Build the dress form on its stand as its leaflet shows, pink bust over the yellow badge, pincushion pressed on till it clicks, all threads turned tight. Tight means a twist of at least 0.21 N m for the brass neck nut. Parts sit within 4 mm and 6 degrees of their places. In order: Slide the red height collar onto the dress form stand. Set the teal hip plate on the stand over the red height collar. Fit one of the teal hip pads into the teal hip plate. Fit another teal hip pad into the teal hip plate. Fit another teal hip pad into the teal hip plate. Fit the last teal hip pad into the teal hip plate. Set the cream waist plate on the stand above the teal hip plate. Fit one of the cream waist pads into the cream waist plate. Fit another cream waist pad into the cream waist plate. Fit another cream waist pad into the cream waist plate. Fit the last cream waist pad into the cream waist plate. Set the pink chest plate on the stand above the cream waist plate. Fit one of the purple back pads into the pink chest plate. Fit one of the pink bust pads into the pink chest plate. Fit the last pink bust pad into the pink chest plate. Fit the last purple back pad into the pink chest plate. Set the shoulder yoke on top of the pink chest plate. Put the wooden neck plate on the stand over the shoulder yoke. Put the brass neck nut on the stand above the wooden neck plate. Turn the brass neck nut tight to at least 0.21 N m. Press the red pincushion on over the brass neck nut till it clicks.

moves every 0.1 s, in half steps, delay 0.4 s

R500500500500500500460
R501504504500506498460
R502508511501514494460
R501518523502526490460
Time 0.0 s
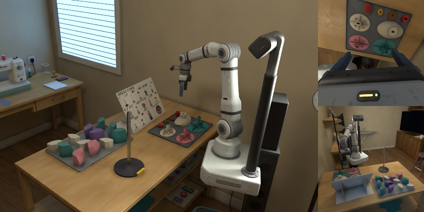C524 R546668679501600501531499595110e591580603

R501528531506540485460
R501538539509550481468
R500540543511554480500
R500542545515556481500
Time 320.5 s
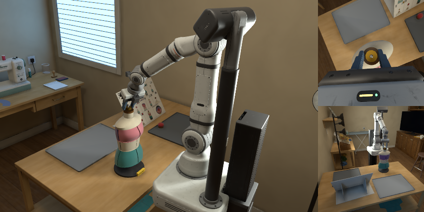C524 R465647571471588538580500560037e547547504

R499500498500448500500
R497500495500442498500
R497500495500434498500
R497502495500420500500
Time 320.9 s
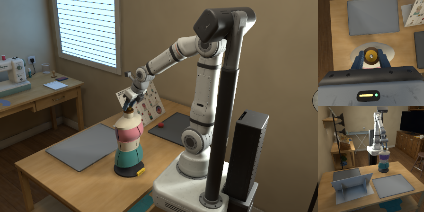C524 R465647571460588527556499583037e548547503

R499500496500406500500
R501500494500394500500
R502500492500386500500
R504500493500382500500
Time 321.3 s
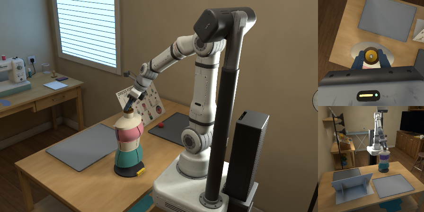C524 R464647570454588510519499598037e545547505

R506502493500382500500
R507502496500382500500
R507500496500382500500
R507500498500382500500
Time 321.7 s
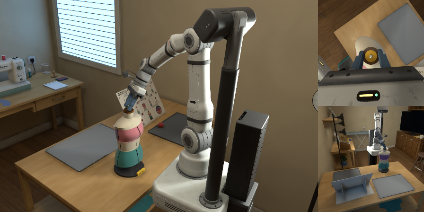C524 R464647568459588477451500587037e536549517

R509500498500384500500
R508500500500394500500
R506500501498410500500
R504500501498446500500
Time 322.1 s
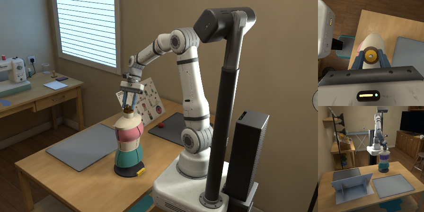C524 R466647568494588454401500512037e521554532

R502500500500478500500
hold
hold
hold
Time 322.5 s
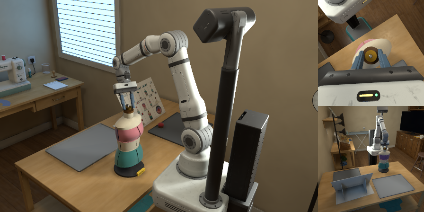C524 R467647568524588459413500451037e514557534

R498500500500522500463
R498500500500546500500
R496500499500578500500
R494500499500602500500
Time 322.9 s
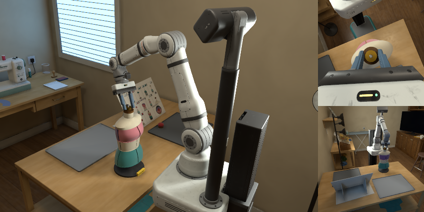C524 R467647568528588462418500442037e513557534

R490498498500616502500
R490498500500618500500
R491498504500618500500
R493498504500618500500
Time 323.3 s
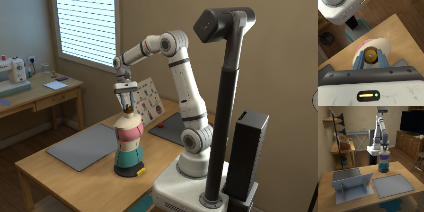C524 R467647568516588456405501468030e516556534

R492498506500618500500
R494498507500618500500
R496498507500614500500
R498498508500608500500
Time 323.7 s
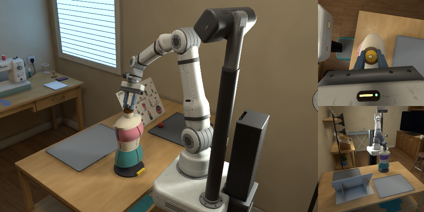C524 R465647568477588459412500547029e528551527

R500498508500594500500
R501498506500580500500
R501498504500568500500
R503498505500558500500
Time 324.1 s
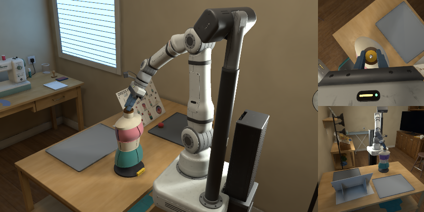C524 R464647569454588489475499597029e539548512

R501498502500552500500
R501498502500548500500
R501498502500546500500
R503498503500544500500
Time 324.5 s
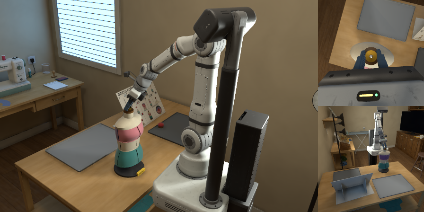C524 R464647570455588517534499594029e546547504

R504498501500546500500
R504498501500550500500
R504498501498558500500
R504500501498566500500
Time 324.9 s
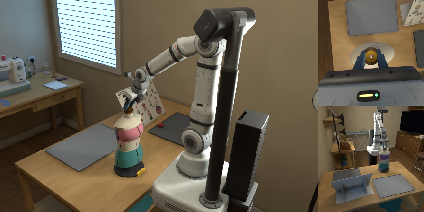C524 R464647571464588532564499577029e548547503

R506500501500580500500
R506500499500594500500
R508500500500606500500
R507500498500614500500
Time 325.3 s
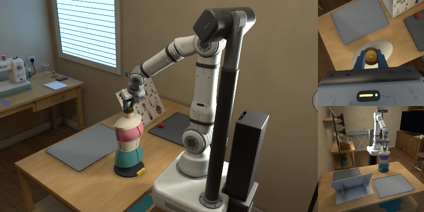C524 R465647572479588543589499545029e544547505

R507500496500618500500
R506500493500620500500
R506500493500620500500
R504500491500620500500
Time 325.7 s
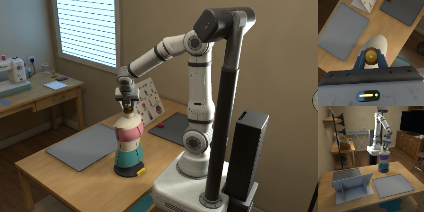C524 R466647572505587548600500490029e535548509

R502500490500620500500
R500500492500618500500
R498500491500610500500
R496500493500594500500
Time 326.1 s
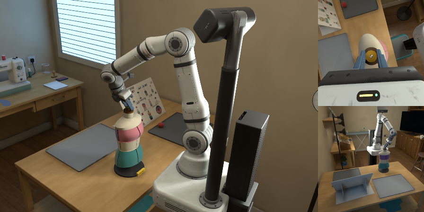C524 R468647571538588530561500421029e519552518

R497500497500558500500
R496498499500526500500
hold
hold
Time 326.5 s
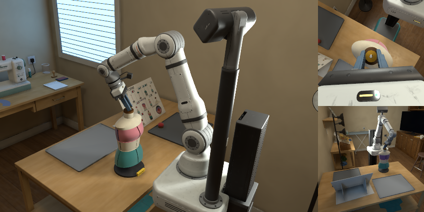C524 R468647569548588494486501401029e511556527

R498498501500504500539
hold
hold
hold
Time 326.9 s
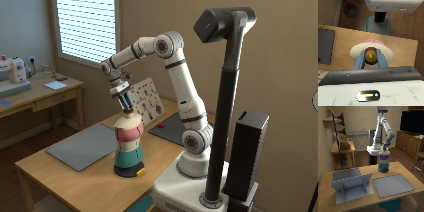C524 R468647569545588483462501407029e510557530

hold
hold
hold
hold
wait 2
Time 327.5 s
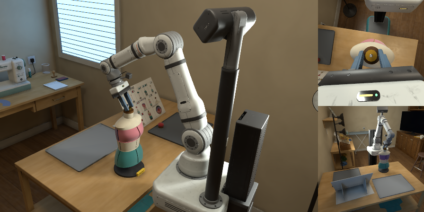C524 R468647569544588482461501408043e510557530

hold
hold
R498498500
R491482504
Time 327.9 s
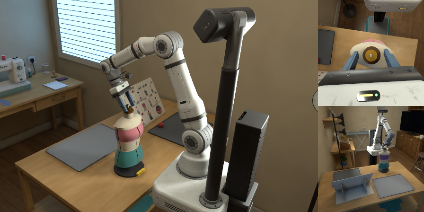C524 R468647569544588482461501408068e510557530

R483466510
R480460524499500504500
R482468539499502506500
R494496567500506508500
R508528588500508510500
R522548606501510515500
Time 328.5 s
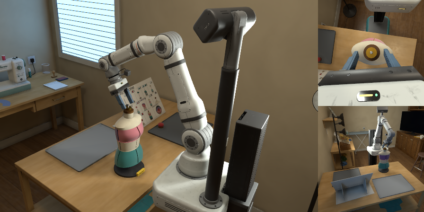C524 R465642571543588482461500408068e510557531

R532556617500512516500
R542556619502512517500
R545558620505510515500
R548558618507510514500
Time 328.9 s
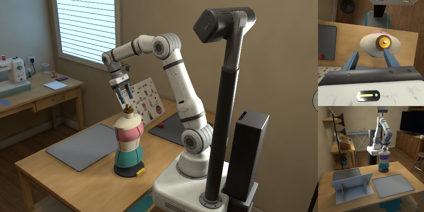C524 R466645587536591479456497410068e508561539

R548558616507508514500
R548560616507508514500
R546562616509506513500
R544566615510504511500
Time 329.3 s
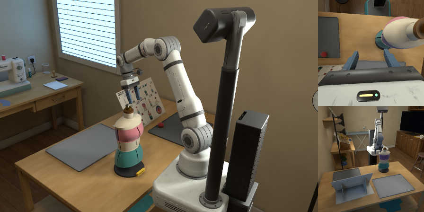C524 R475657611524595478449493414068e510567554

R542570615510504511500
R542574615510502511500
R541576613510502509500
R540580608510500509500
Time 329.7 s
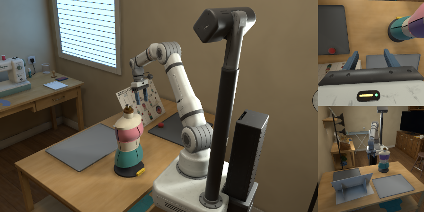C524 R483667632516597481446492416068e512574565

R541586604511500507500
R546590599511500507500
R549592594513500507500
R557592588513500507500
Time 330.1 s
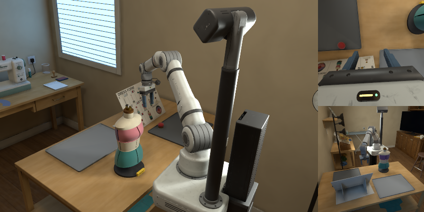C524 R492684657509599487445494416068e516592584

R561594582511500505500
R557594569509500504500
R547592552509500504500
R529572532
